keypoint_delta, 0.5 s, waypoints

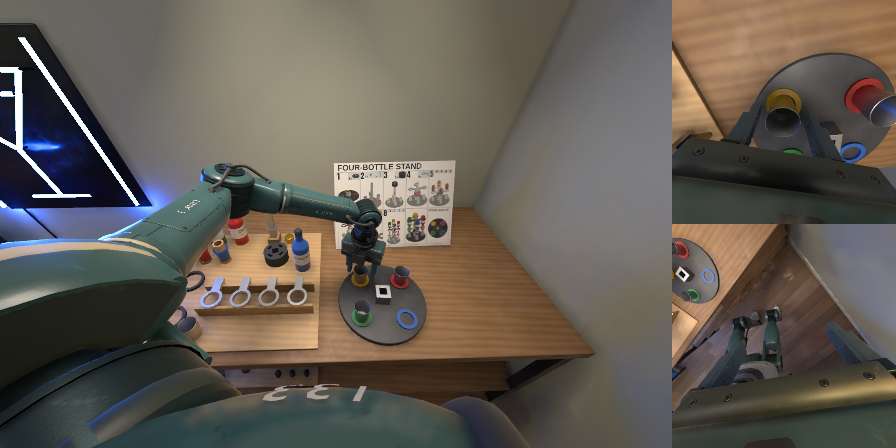R 381 135 19, 0 100 0, 87 0 -50, 110. L 75 536 420, 1 100 -1, 92 -2 -39, 60. Base. Head 30 40. Camera 594, 0 64 77, 100 0 0

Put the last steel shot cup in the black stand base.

L437457475502499506498499497 B500500500 E500500
